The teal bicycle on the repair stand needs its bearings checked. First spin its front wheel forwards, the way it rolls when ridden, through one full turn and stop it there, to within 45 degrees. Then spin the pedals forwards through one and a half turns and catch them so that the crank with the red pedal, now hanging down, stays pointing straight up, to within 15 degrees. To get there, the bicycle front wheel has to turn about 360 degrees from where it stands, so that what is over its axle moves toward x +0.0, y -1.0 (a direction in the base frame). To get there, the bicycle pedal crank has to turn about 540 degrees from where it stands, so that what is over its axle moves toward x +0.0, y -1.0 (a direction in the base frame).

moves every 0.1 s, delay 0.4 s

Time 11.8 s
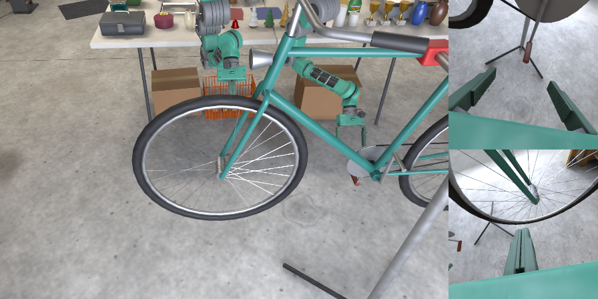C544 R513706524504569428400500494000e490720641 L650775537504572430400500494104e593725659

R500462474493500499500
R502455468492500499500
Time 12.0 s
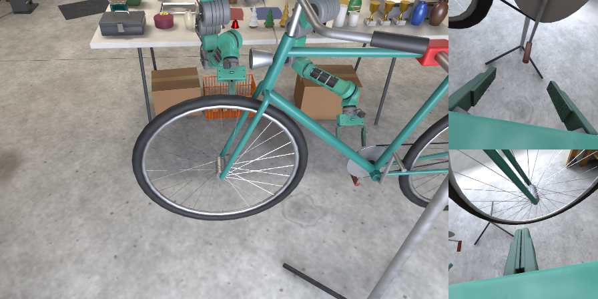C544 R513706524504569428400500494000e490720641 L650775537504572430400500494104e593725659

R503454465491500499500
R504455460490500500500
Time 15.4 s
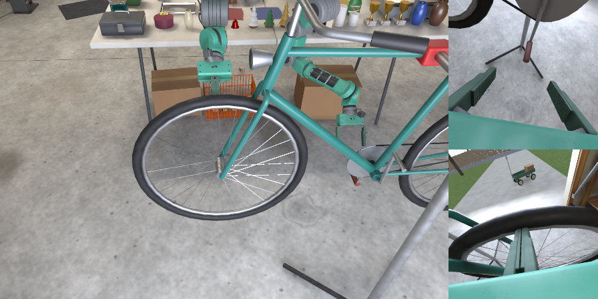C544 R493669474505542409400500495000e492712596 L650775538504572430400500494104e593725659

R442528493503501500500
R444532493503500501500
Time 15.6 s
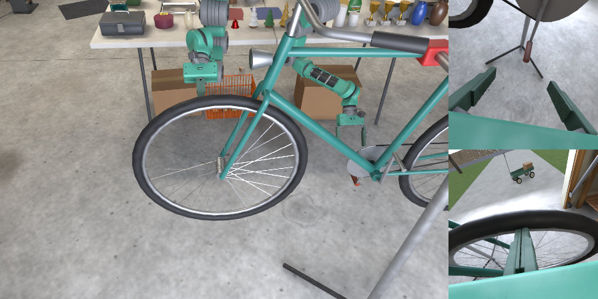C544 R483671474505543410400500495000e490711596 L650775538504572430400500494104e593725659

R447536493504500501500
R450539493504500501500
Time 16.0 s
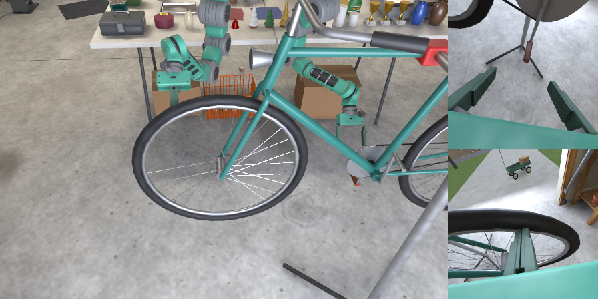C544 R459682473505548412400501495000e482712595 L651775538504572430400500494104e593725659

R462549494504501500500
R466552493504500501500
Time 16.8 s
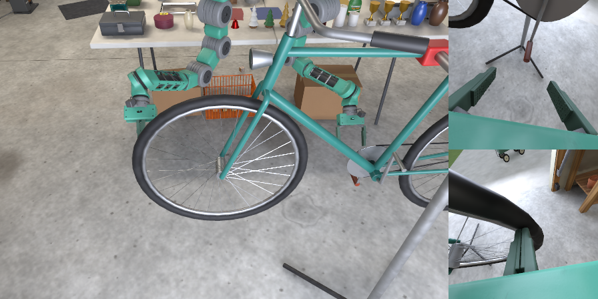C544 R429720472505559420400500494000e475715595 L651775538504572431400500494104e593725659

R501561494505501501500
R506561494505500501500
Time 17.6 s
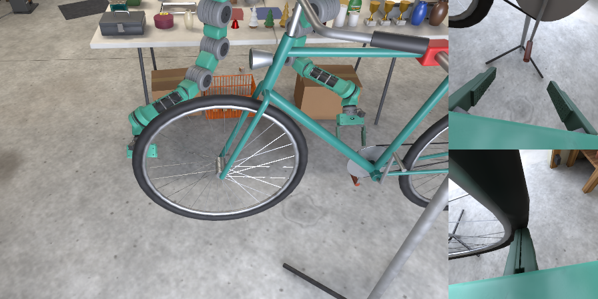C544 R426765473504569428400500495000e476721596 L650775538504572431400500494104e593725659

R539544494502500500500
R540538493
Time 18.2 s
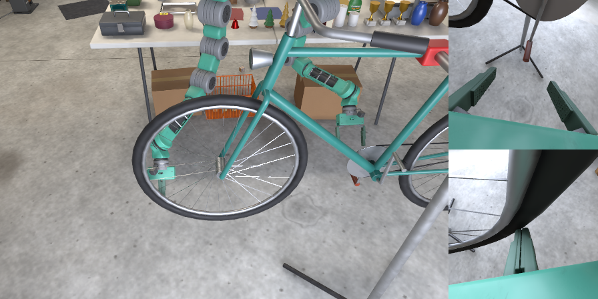C544 R442797474503574433400500495000e481725597 L650775538504572431400500494104e593725659

R513503490
R508499490
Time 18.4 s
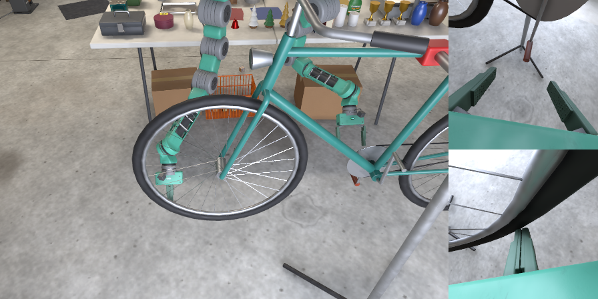C544 R449804474503575434400500495000e483726597 L650775538504572431400500494104e593725659

R504496490
hold
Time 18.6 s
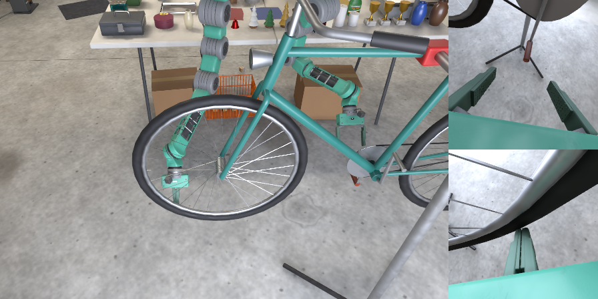C544 R455808475503576435400500495000e485727597 L650775538504572431400500494104e593725659

hold
hold
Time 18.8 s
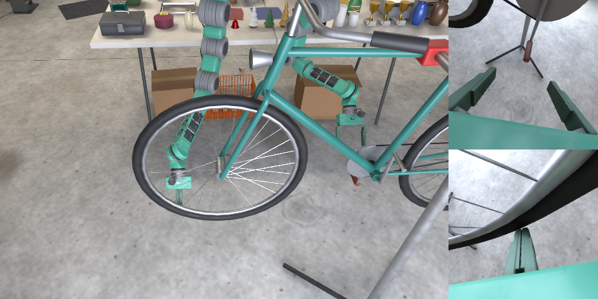C544 R457810475503576435400500495000e485727598 L650775538504572431400500494104e593725659

R504496490
R510500491
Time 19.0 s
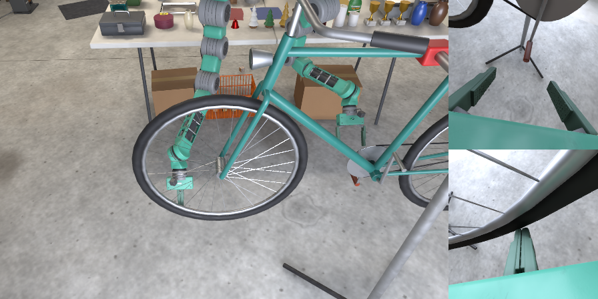C544 R458811475503576435400500495000e486727598 L650775538504572431400500494104e593725659

R519505491499500500500
R527509492
R537511492
R545512492
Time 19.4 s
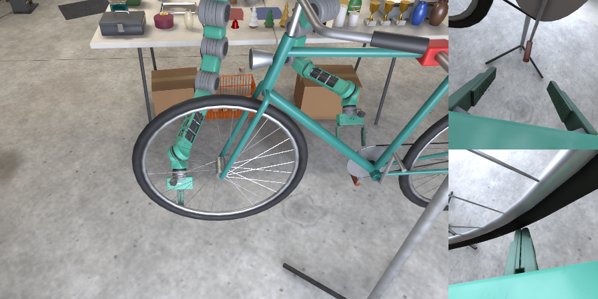C544 R458811475503576435400500495000e486727598 L650775538504572431400500494104e593725659

R553512493
R560510493
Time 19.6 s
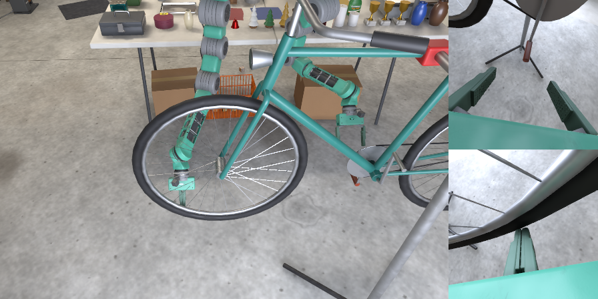C544 R461813475503576435400500495000e486727598 L650775538504572431400500494104e593725659

R564506493
R567502492497499500500
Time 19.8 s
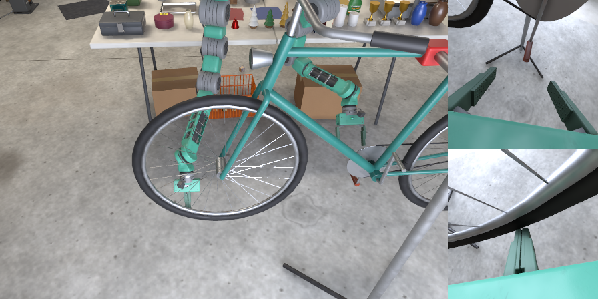C544 R469817475503576436400500495000e489728598 L650775538504572431400500494104e593725659

R567496492496499500500
R567491492496500500500
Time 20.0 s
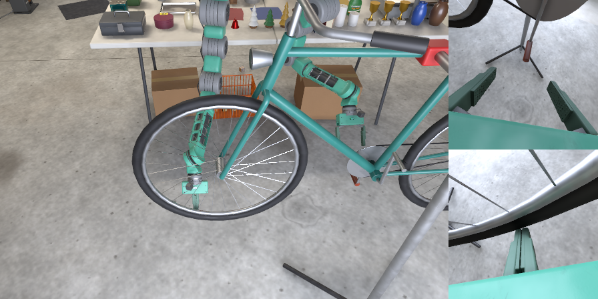C544 R477820476503576436400500495000e490728599 L650775538504572431400500494104e593725659

R567485492496500499500
R567479492495500499500
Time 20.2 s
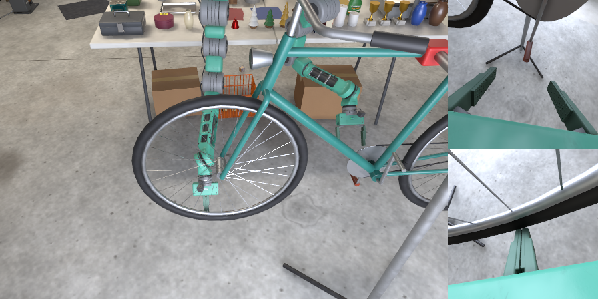C544 R488822476503576436400500495000e493729599 L650775538504572431400500494104e593725659

R565474492494500499500
R562470492494500499500
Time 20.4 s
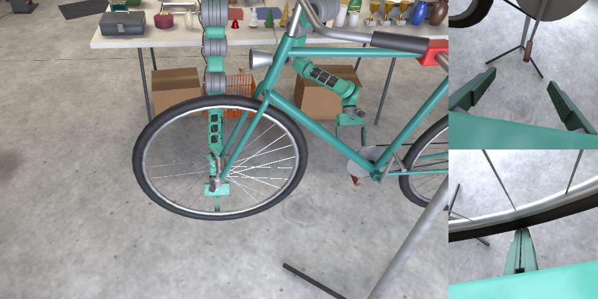C544 R500823477503576435400500495000e496729600 L650775538504572431400500494104e593725659

R560465492494500499500
R558461491494500499500
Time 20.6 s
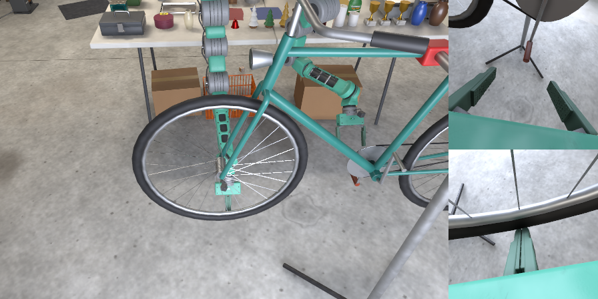C544 R513822477503575434400499495000e499729600 L650775538504572431400500494104e593725659

R556456492494500499500
R553453492493500499500
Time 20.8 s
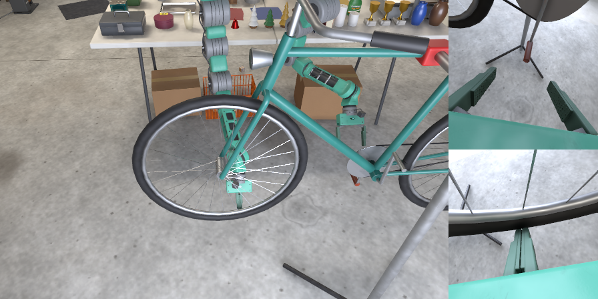C544 R525819478503573432400499495000e501729601 L650775538504572431400500494104e593725659

R549449493493500499500
R545447493493500499500
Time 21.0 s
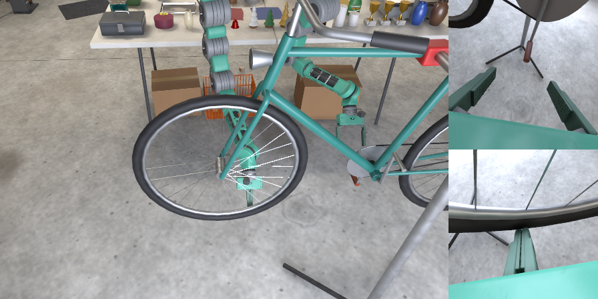C544 R536814478503571430400500495000e503729602 L650775538504572431400500494104e593725659

R541444493494500499500
R537442494494500499500
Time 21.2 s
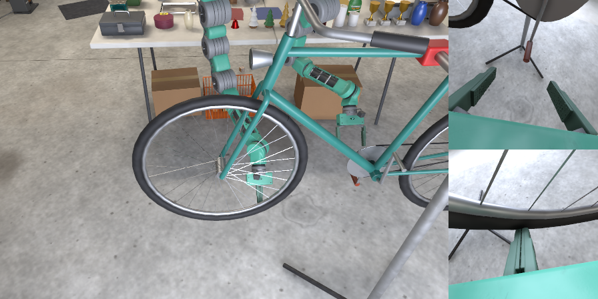C544 R549805479503569428400500495000e507728603 L650775538504572431400500494104e593725659

R532440494493500500500
R527439495493500500500
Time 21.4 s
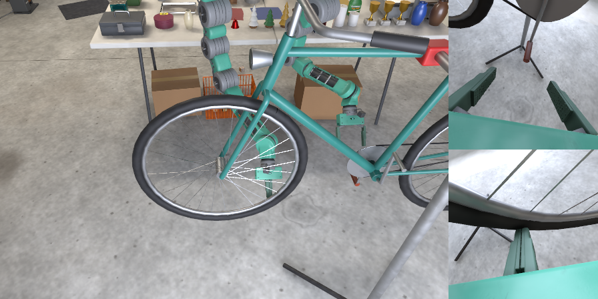C544 R556799479503567425400500495000e507728603 L650775538504572431400500494104e593725659

R523437495493500500500
R519434495494499499500
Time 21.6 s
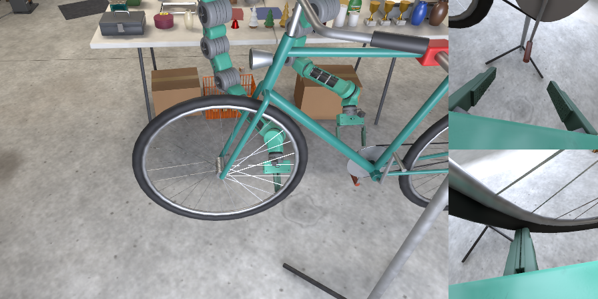C544 R565786479504563423400500495000e510726603 L650775538504572431400500494104e593725659

R513435496494499499500
R508434496494499499500
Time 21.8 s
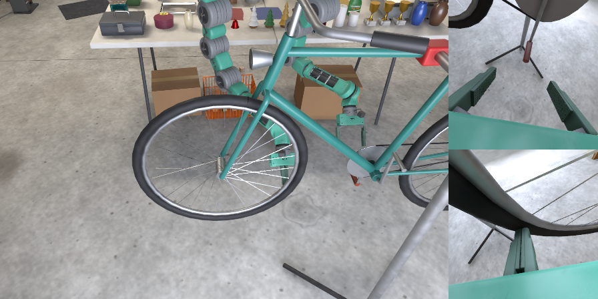C544 R569778479504561421400500495000e510726604 L650775538504572430400500494104e593725659

R502434496494500500500
R497434496494500500500
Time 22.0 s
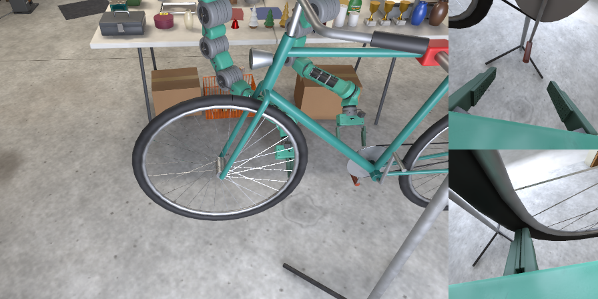C544 R573766479503558419400500496000e512725604 L650775538504572430400500494104e593725659

R491435496494500500500
R486435495495500499500
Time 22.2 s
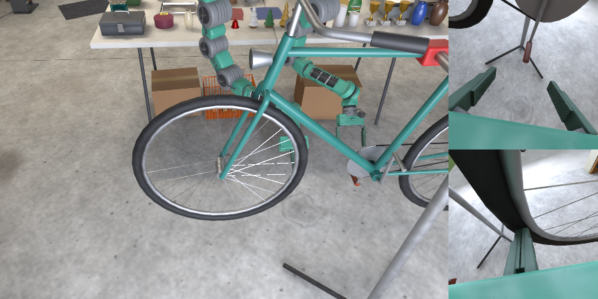C544 R576754479504555417400500495000e512724604 L650775538504572430400500494104e593725659

R480436495495500499500
R476439495496500500500
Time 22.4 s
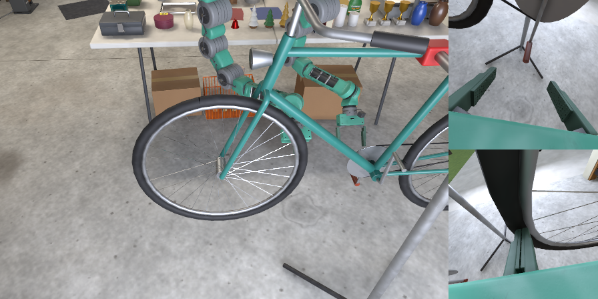C544 R576738479504551414400500495000e513722604 L650775538504572430400500494104e593725659

R471441495496500500500
R466444494496500500500
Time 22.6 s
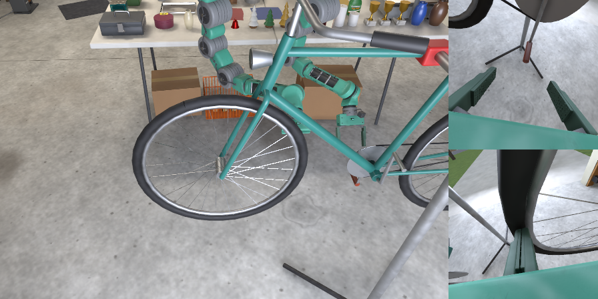C544 R575730479504549413400500495000e513721604 L650775538504572430400500494104e593725659

R463449494496500500500
R462454495497500500500
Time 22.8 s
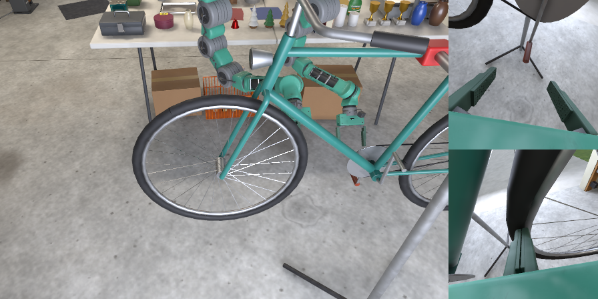C544 R572718478505547412400501495000e512720603 L650775538504572430400500494104e593725659

R463461495498500500500
R466468495498500500500
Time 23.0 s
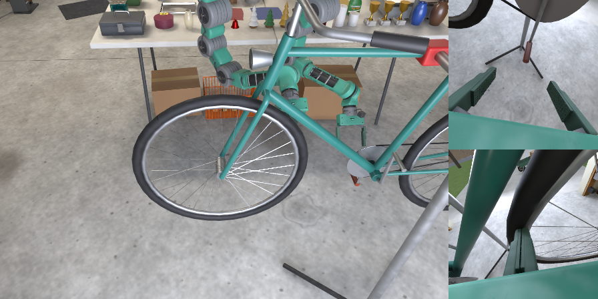C544 R566706478504545411400500495000e512718603 L650775538504572430400500494104e593725659

R471475495
R478482495
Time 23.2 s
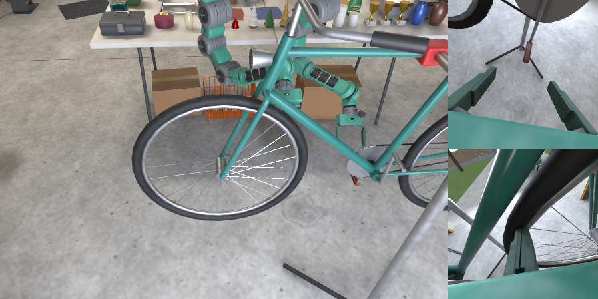C544 R559696478505542410400500495000e510717602 L650775538504572430400500494104e593725659

R484488496499500500500
R491492496
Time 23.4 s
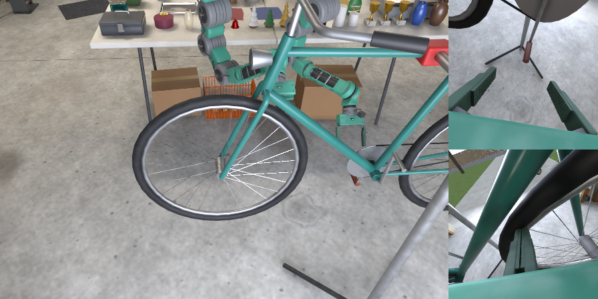C544 R552689477505541409400500495000e509716601 L650775538504572430400500494104e593725659

R496496496
hold
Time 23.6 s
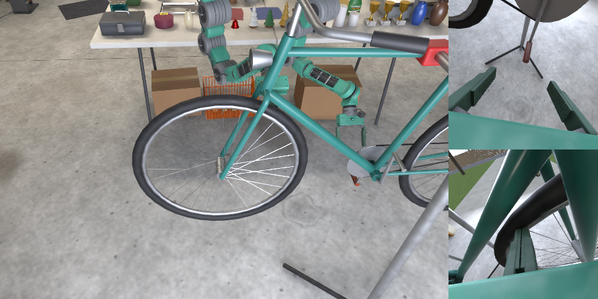C544 R545683477505541409400500495000e507715600 L650775538504572430400500494104e593725659

hold
hold
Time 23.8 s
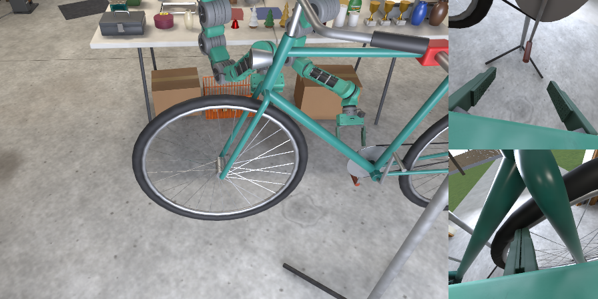C544 R542681477505540409400500495000e507715600 L650775538504572430400500494104e593725659

R500499502 L500505489500500500460
R500499508 L500513479501500500460
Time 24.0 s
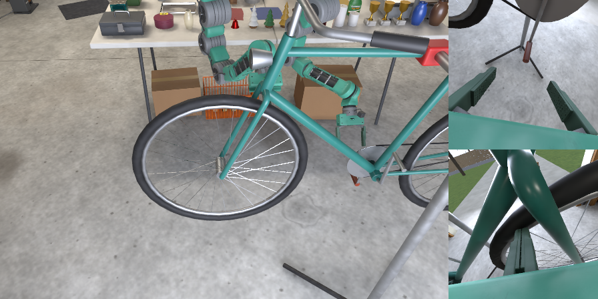C544 R541680477505540409400500495000e507715600 L650775538504572430400500494104e593725659

R499501521 L501522466501500500460
R499502532500500500540 L501529460502500500500
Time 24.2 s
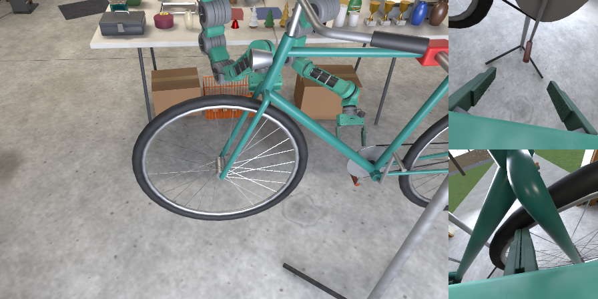C544 R541680477505540409400500495000e507715600 L650775538504572430400500494104e593725659

R498505542500500500540 L500534457502500500460
R498506545500500500540 L499535456502500500460
